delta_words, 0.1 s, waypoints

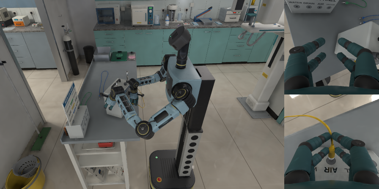R -78 1013 1217, -1 100 1, -30 0 -96, 0, tips 18 -8 132, 19 7 131, -19 13 130, -19 -12 130. L -253 817 976, -43 80 41, 16 -38 91, 25, tips 19 21 131, 19 -21 131, -19 -21 131, -19 20 132. Base. Camera 1928, 0 60 80, 100 1 0

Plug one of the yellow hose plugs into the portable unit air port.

R left 16 down 1 away 7 tipleft 1 open 1t500532477i500457463m500458468r500541468 L left 3 down 2 away 1 tipright 1 close 1r500500500 B501500500
